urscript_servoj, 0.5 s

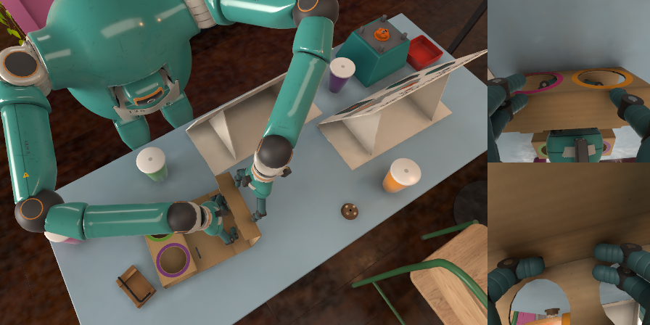R joints 94 39 -73 85 90 -54 -104, 536 59 768, 3 51 -86, -97 23 10, 45, tips 0 -31 129, 12 30 130, -12 30 130. L joints 132 59 -116 96 -56 52 36, 535 113 865, -1 -26 -97, 99 -17 3, 88, tips 0 53 146, 12 -52 147, -12 -52 146. Torso joints 395. Base. Camera 786 -31 1706, -38 20 -90, 48 88 -1
servoj([1.6430, 0.6856, -1.2785, 1.4860, 1.5655, -0.9488, -1.8102]) # right
rq_move(165) # right
set_thumb([0.000, -0.031, 0.129]) # right
set_index([0.012, 0.030, 0.130]) # right
set_middle([-0.012, 0.030, 0.130]) # right
servoj([2.3098, 1.0339, -2.0173, 1.6687, -0.9736, 0.9123, 0.6360]) # left
rq_move(78) # left
set_thumb([0.000, 0.053, 0.146]) # left
set_index([0.012, -0.052, 0.147]) # left
set_middle([-0.012, -0.052, 0.146]) # left
set_torso([0.395])
set_base([0.000, 0.000, 0.0000])

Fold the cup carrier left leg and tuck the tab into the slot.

servoj([1.6371, 0.6744, -1.2838, 1.4702, 1.5641, -0.9461, -1.8190]) # right
rq_move(160) # right
set_thumb([0.000, -0.033, 0.131]) # right
set_index([0.012, 0.030, 0.133]) # right
set_middle([-0.012, 0.031, 0.131]) # right
servoj([2.2911, 1.0071, -1.9810, 1.6586, -0.9495, 0.8864, 0.6459]) # left
rq_move(73) # left
set_thumb([0.000, 0.056, 0.146]) # left
set_index([0.012, -0.054, 0.147]) # left
set_middle([-0.012, -0.054, 0.147]) # left
set_base([0.000, 0.000, 0.0003])
